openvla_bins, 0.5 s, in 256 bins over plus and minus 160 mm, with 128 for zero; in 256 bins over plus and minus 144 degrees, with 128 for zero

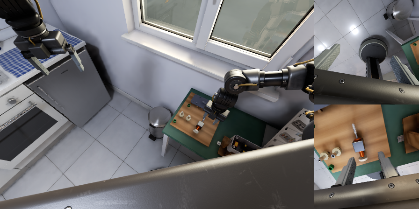R 294 85 728, 0 55 83, 78 53 -35, 49. L -334 -125 461, 0 55 84, 98 -15 10, 110. Base. Camera 798, 0 -55 -84

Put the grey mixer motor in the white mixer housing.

120 142 166 128 128 128 113 128 128 128 128 128 128 255 128 128 128
